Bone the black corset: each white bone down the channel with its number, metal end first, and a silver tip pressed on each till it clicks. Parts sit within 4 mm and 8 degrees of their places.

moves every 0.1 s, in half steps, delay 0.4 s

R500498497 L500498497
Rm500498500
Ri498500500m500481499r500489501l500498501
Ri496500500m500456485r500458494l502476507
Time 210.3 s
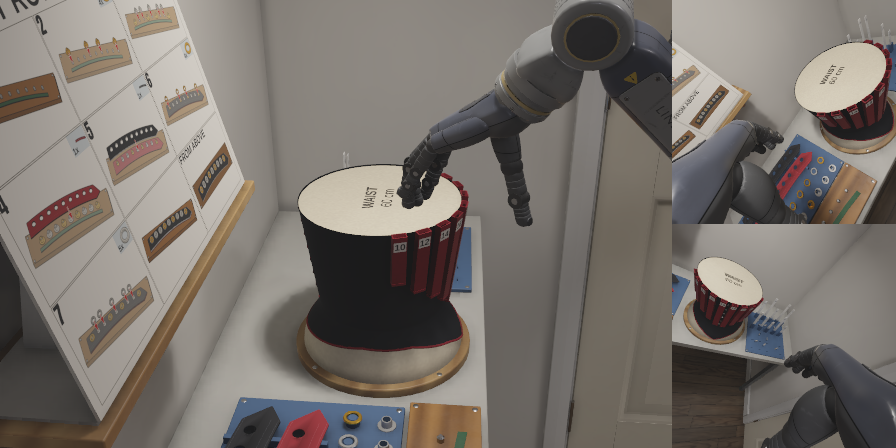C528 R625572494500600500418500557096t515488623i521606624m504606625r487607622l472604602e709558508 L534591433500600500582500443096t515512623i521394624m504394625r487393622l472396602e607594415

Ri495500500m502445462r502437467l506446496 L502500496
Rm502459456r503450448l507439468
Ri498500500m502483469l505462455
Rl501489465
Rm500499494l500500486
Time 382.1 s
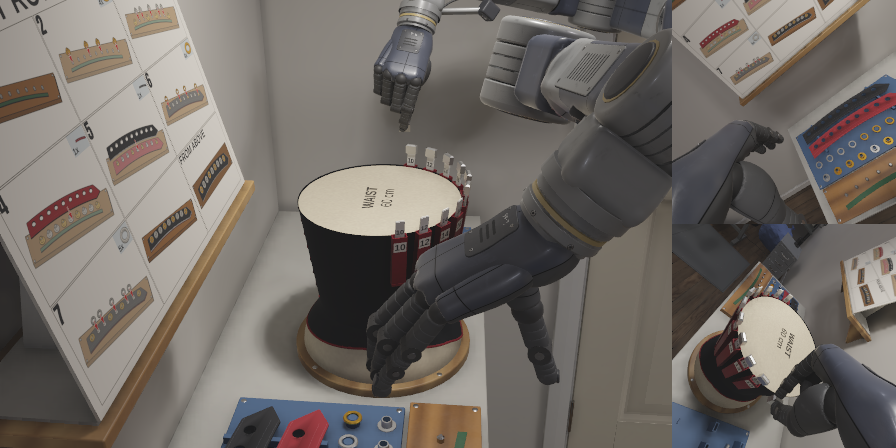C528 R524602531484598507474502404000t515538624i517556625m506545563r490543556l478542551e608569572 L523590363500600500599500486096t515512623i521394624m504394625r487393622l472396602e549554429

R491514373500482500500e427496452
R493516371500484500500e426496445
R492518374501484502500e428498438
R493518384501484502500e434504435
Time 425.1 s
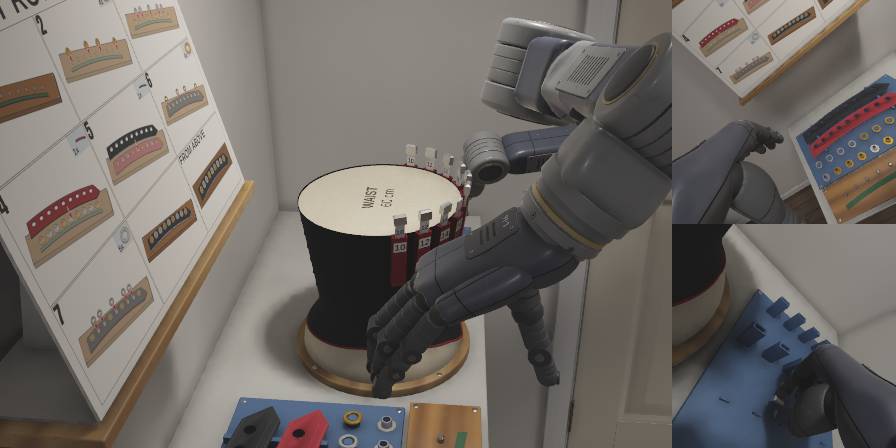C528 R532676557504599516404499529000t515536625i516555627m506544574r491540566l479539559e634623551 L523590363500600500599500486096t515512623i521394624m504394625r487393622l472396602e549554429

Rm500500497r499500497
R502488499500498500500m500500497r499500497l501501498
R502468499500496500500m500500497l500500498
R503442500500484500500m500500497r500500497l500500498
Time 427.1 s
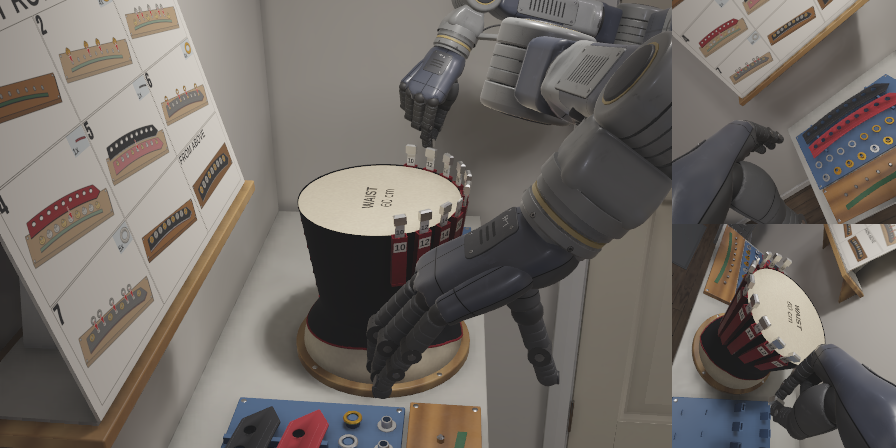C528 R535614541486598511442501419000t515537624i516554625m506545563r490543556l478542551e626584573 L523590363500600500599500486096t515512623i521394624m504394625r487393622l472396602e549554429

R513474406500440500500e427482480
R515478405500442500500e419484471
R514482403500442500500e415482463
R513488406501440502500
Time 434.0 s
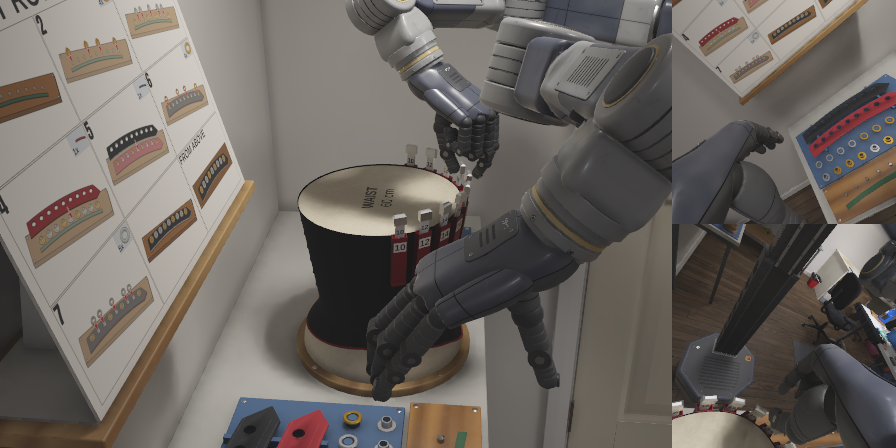C528 R540600480501600500584499446008t515531624i515563625m507543574r490540566l479539559e569562543 L523590363500600500599500486096t515512623i521394624m504394625r487393622l472396602e549554429

Rt504501501i500504501m499500502
Rt528514497i499523501m499500514r500499507l500500501
Rt546532485i503553492m497529546r499507532l500499513
Rt545548468i508567477m497581544r494547553l493521540
Rt520554458i508548477m497601514r494592533l483562538
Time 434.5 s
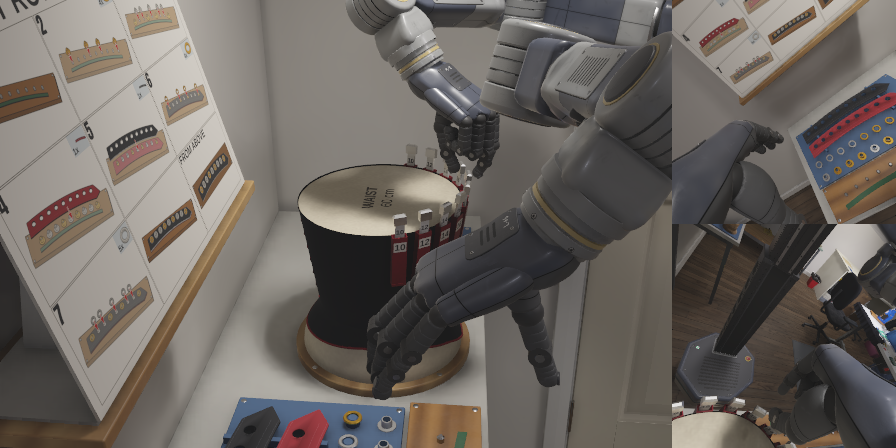C528 R540600480500600500584499446008t515531624i515563625m507543574r490540566l479539559e569562543 L523590363500600500599500486096t515512623i521394624m504394625r487393622l472396602e549554429

Rt496544463i508525482m501576485r494591501l481577513
Rt489525479m502532482l486559488
Rt493508494i502499501m502506495r499517488l496524486
Rt498493506i495480516m500480512r500495504l499505496
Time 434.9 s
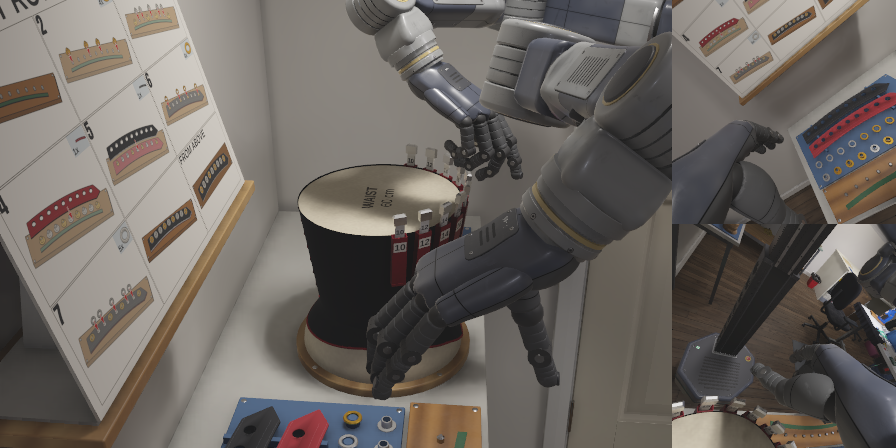C528 R540600480500600500584499446027t567568603i520625613m503596627r488564614l477547590e569562543 L523590363500600500599500486096t515512623i521394624m504394625r487393622l472396602e549554429

Rt494479513i491448526m499433515r502457517l502484509
Rt483465512i492422519m501405482r505414498l511442509
Rt470457501i497435507m502424456r506415460l517425480
Rt471464493m503465457r505449451l514444460
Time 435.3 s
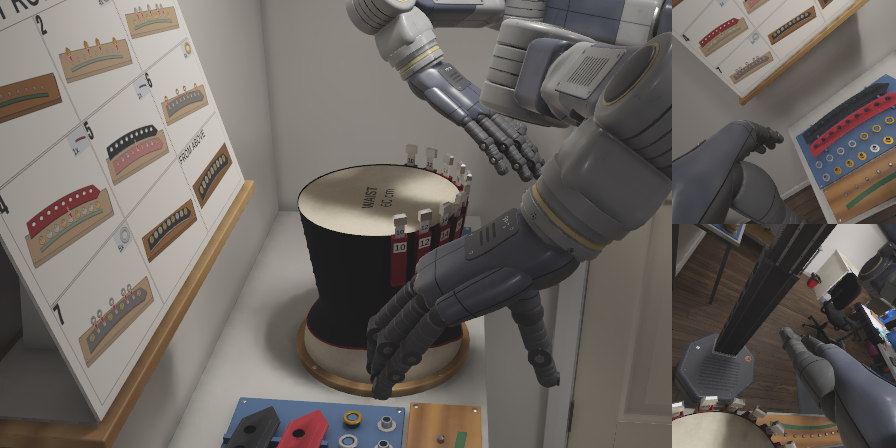C528 R540600480500600500584499446025t560601576i525637604m504646609r483639603l459618590e569562543 L523590363500600500599500486096t515512623i521394624m504394625r487393622l472396602e549554429

Rt481477495l509480463
Rt491489496i500498499m500498493r501498491l503498484
Ri500498500m500500495r501500494l501500495
R503502500t498498498i500496499
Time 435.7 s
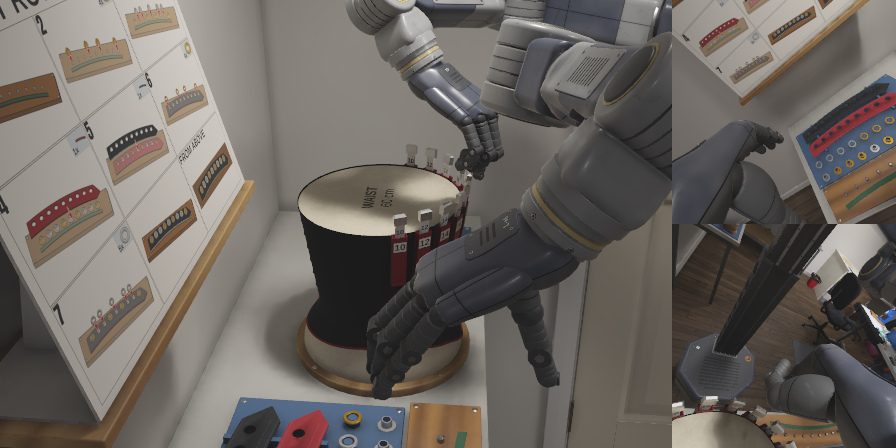C528 R540600480500600500584499446000t536562587i516558627m506546589r489544589l471546587e569562543 L523590363500600500599500486096t515512623i521394624m504394625r487393622l472396602e549554429

R500510500i500497500r500501496
R498518501i501496499
R497522503
R498522504
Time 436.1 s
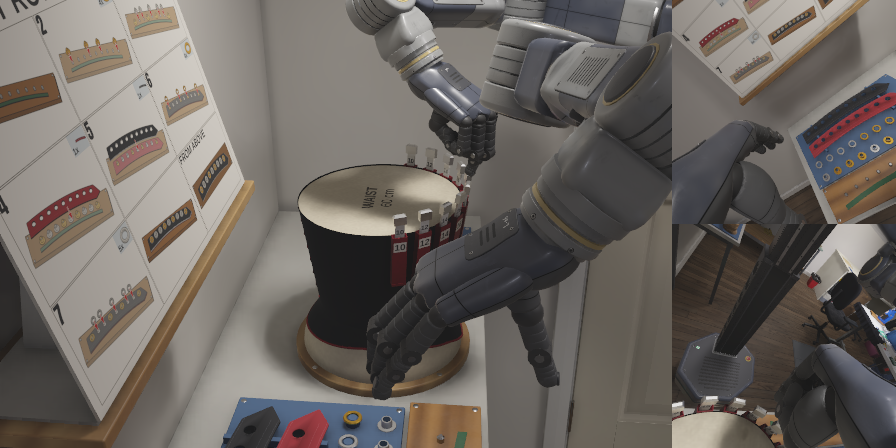C528 R540600480500600500584499446000t523545581i517552626m506543576r490539570l477539561e569562543 L523590363500600500599500486096t515512623i521394624m504394625r487393622l472396602e549554429

R500520503
R500518500
R500516500
R501516502
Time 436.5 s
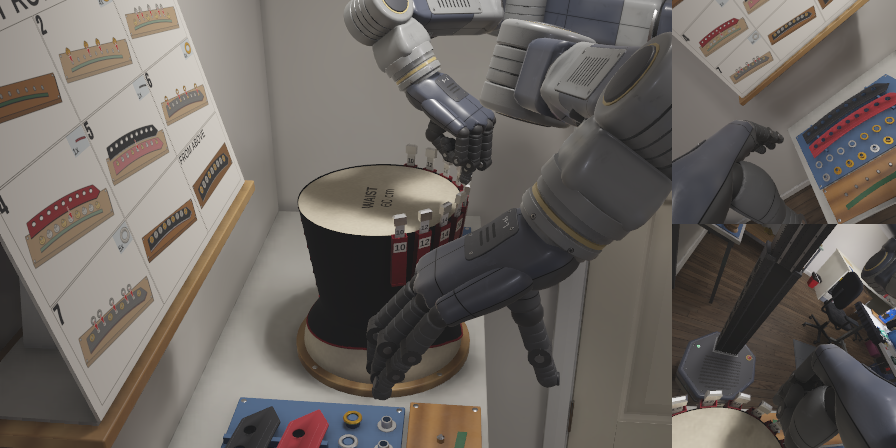C528 R540605481501600500585499447000t521545580i518548625m506544574r490540566l478539560e569564543 L523590363500600500599500486096t515512623i521394624m504394625r487393622l472396602e549554429

R500518503
R498524504501500502500
R497528505i499503501
R497524505
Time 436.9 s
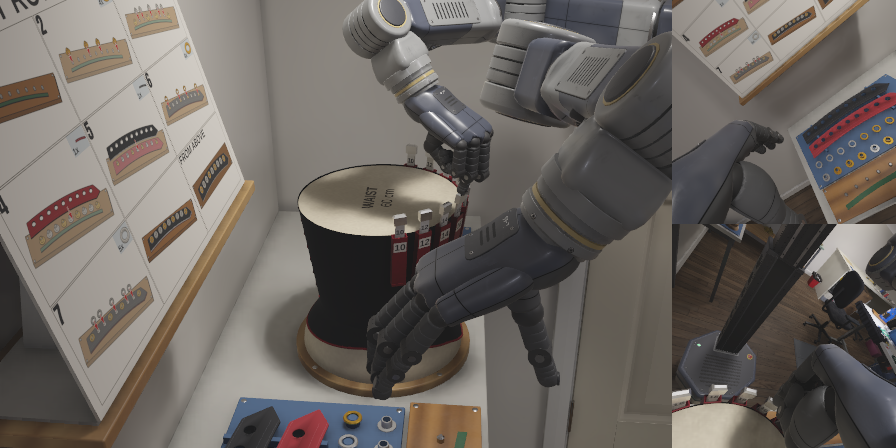C528 R539608481501600499584499446000t521544580i518547624m506544574r490540566l478539560e569566543 L523590363500600500599500486096t515512623i521394624m504394625r487393622l472396602e549554429

R495524507i499505502
hold
Ri498506502
R495524507
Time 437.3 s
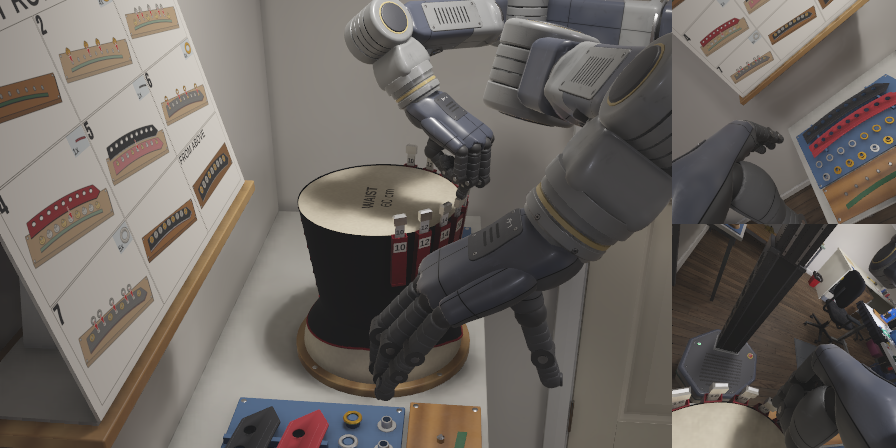C528 R539610481500600499585500447000t521544580i518545623m506544574r490540566l478539560e569568543 L523590363500600500599500486096t515512623i521394624m504394625r487393622l472396602e549554429

R497516505i498507502e501500502
R498500504i498508502e501494502
R500484500500504500500e500490500
R502466493500508500500i498507502e499484498 Le500500500
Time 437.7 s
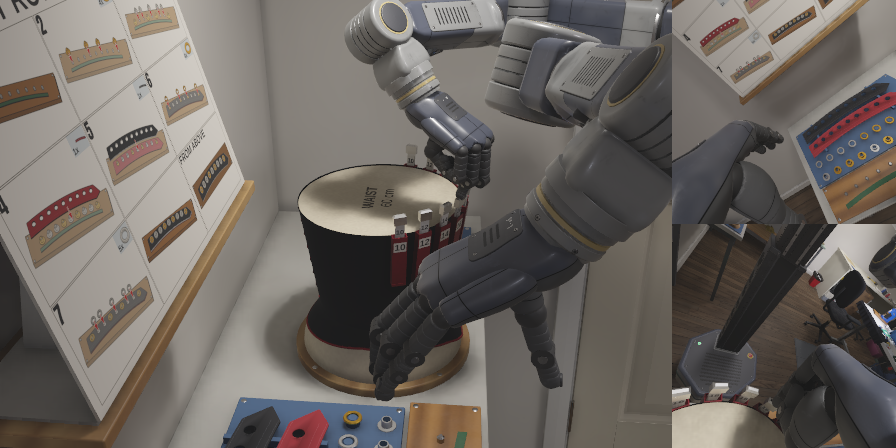C528 R539610480500600499585500447000t521544580i518545624m506544574r490540566l478539560e568568543 L523590363500600500599500486096t515512623i521394624m504394625r487393622l472396602e549555429

R495466481500520500500i499504501e496486495
R479486465500538500500i500499500e495494494 Le500502500
R474506465500540500500e494504492
R482514481500524500500e499508496
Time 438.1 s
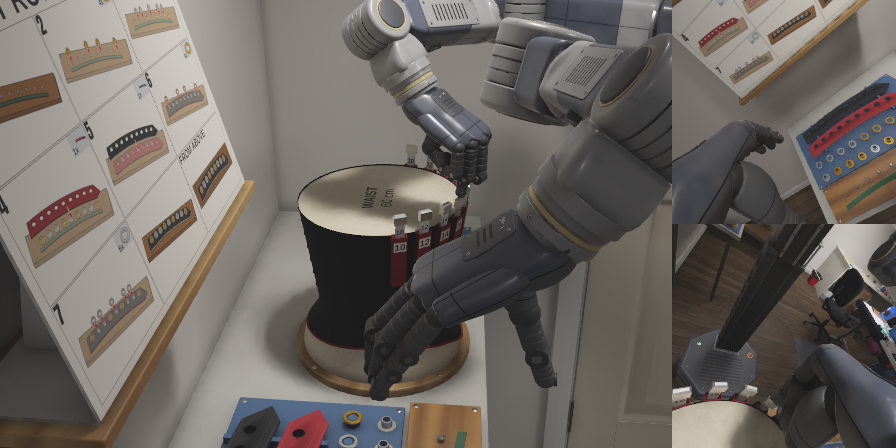C528 R538608481500600500584500445000t521544580i517549625m506544574r490540566l478539560e569567543 L522590363500600500599500486096t515512623i521394624m504394625r487393622l472396602e549554429

R491516495498510501500
R498518501i500499500
R501514502
R503518503
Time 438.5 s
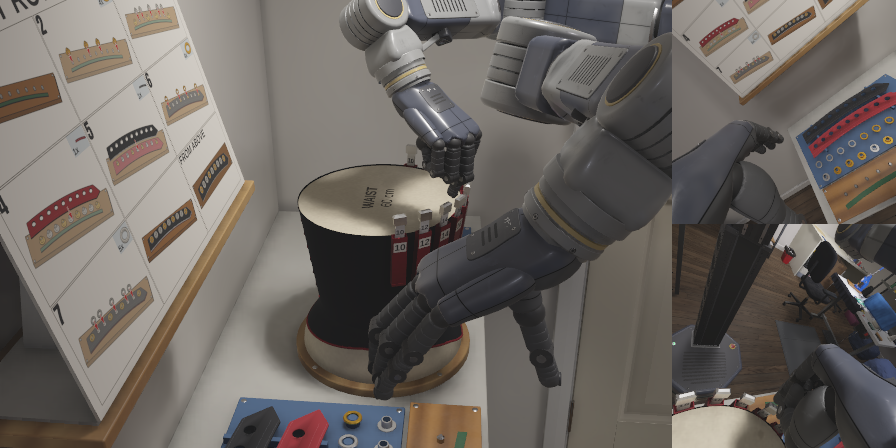C528 R534606474500600500568500427000t521544580i517549625m506544574r490540566l478539560e568565542 L523590363500600500599500486096t515512623i521394624m504394625r487393622l472396602e549554429

R501524504
R497530505
R495530507
hold
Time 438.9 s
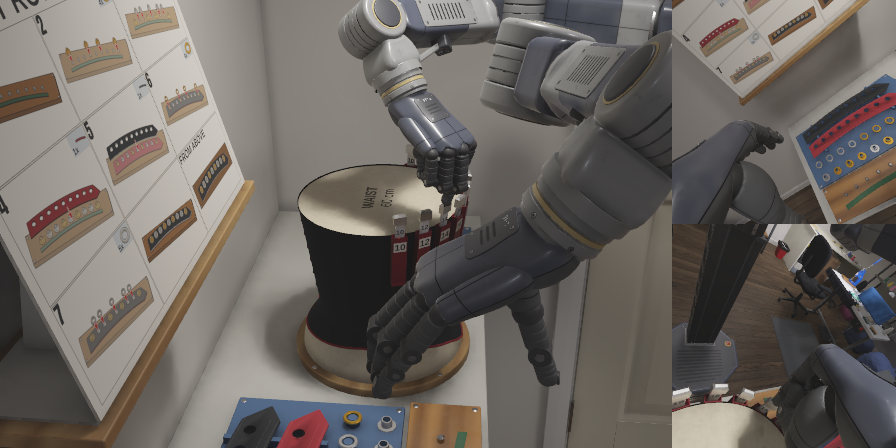C528 R533609474500600499567499425000t521544580i517546624m506544574r490540566l478539560e568567542 L523590363500600500599500486096t515512623i521394624m504394625r487393622l472396602e549554429

hold
R498508507
R499490506i499505502e498490501
R499474498500506500500i499505502e499482498
R497464490500512500500i499504501e496482495
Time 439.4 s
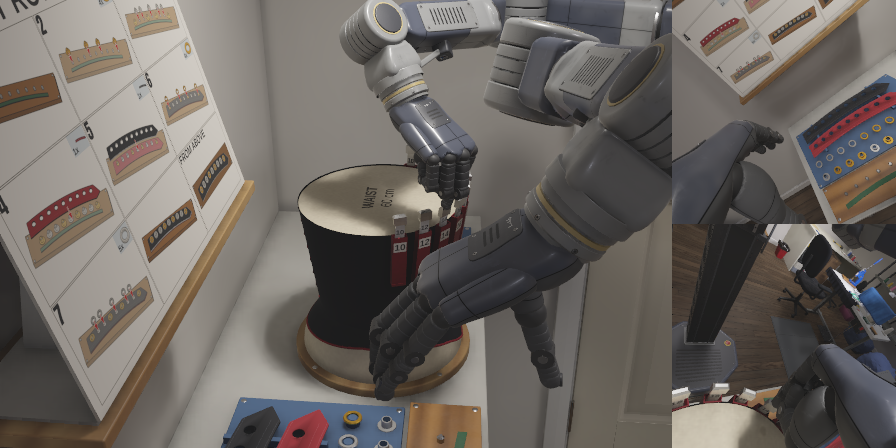C528 R533610474500600499567499425000t521544580i518544623m506544574r490540566l478539560e568568542 L523590363500600500599500486096t515512623i521394624m504394625r487393622l472396602e549554429

R481476480500528500500i500501500e499488496
R464498472500544500500i500499500e496494495
R471510480500534500500i500501500
R485512491498516501500i500501500
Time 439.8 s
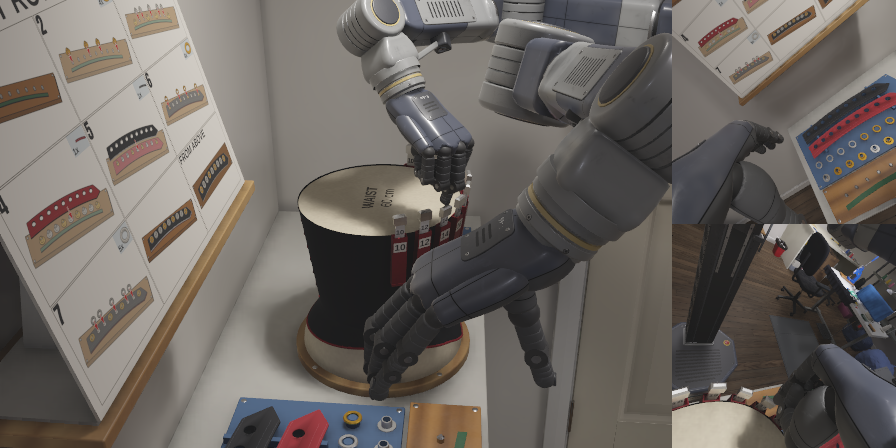C528 R532607474500600500564500423000t521544580i517549625m506544574r490540566l478539560e568566542 L522590363500600500599500486096t515512623i521394624m504394625r487393622l472396602e549554429

R497520500
R500518503i500498500
R503518503501500502500
R501522504i500500501
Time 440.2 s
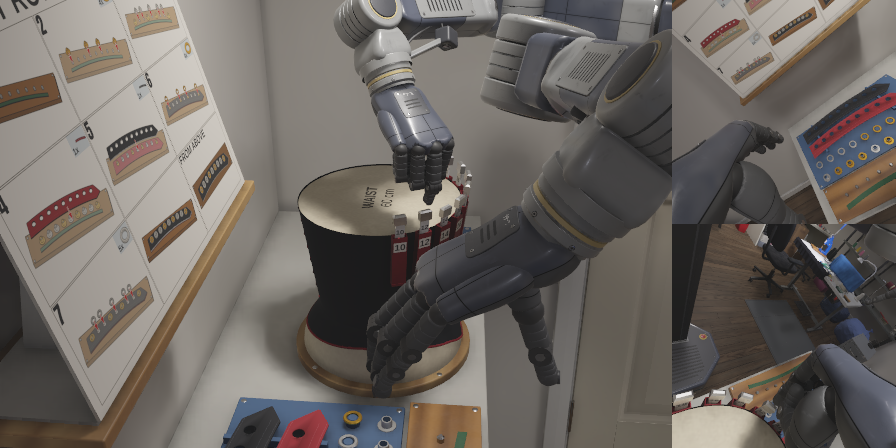C528 R526606469500600500545500410000t521544580i517548624m506544574r490540566l478539560e567564542 L523590363500600500599500486096t515512623i521394624m504394625r487393622l472396602e549553429

R501528507i500501500
R498532510i499503501
hold
R499524508i499506502
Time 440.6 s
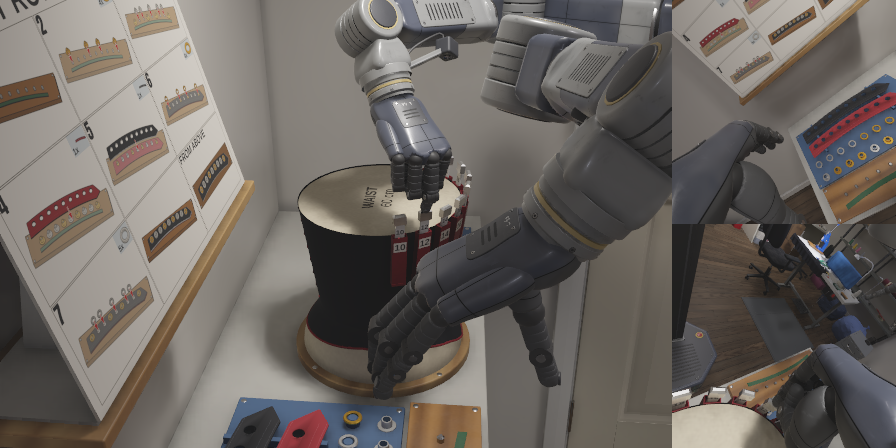C528 R526609469500600499543499410000t521544580i518545623m506544574r490540566l478539560e568566542 L523590363500600500599500486096t515512623i521394624m504394625r487393622l472396602e549553429

Ri499504501
hold
R498520510
R499506508i499506502
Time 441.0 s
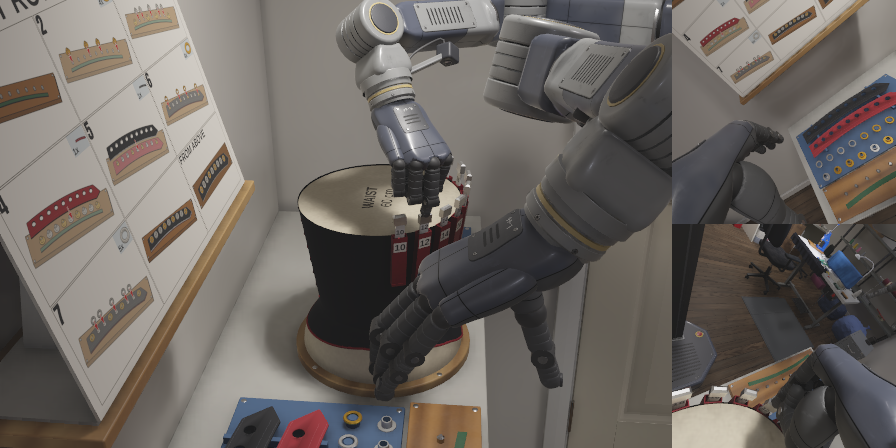C528 R526610469500600499543499410000t521544580i518544623m506544574r490540566l478539560e568567542 L523590362500600500599500486096t515512623i521394624m504394625r487393622l472396602e549554429

R499490506i499506502
R499474498500504500500i499507502
R494464492500512500500i499507502
R476476486500530500500i499503501e496484495
R459496485500544500500i500501500e496492495
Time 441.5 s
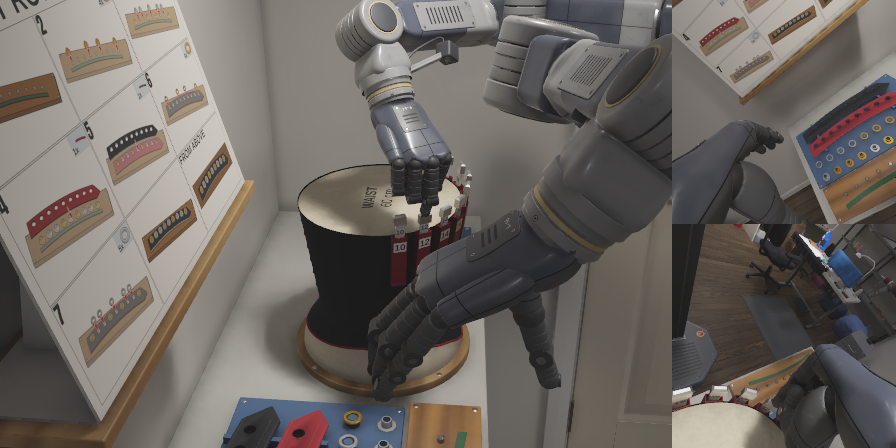C528 R526610469500600500543500410000t521543580i518545623m506544574r490540566l478539560e568567542 L523590363500600500599500486096t515512623i521394624m504394625r487393622l472396602e549554429

R467510491500534500500i500499500e497500497
R483516498498516501500e498508501
R494516502i500499500e500510503
R503516503e503508503
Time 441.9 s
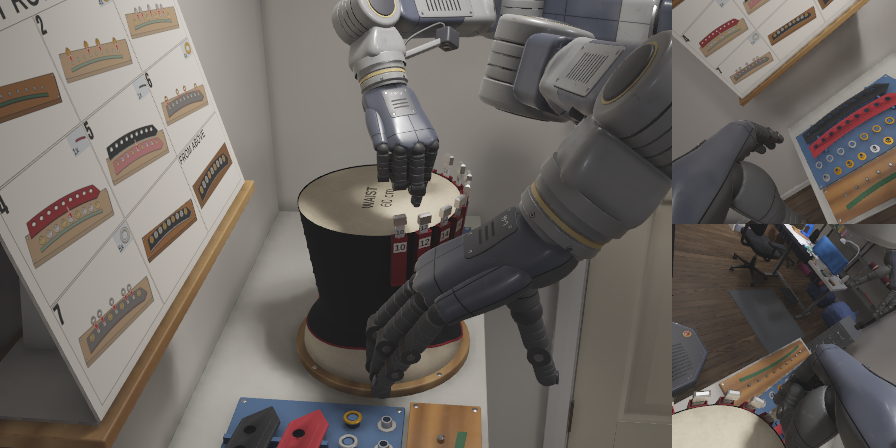C528 R521605468500600500528500404000t521544580i517549625m506544574r490540566l478539560e567565541 L523590363500600500599500486096t515512623i521394624m504394625r487393622l472396602e549553429

R504516502
R504522505
R502528506
R501532507i499503501
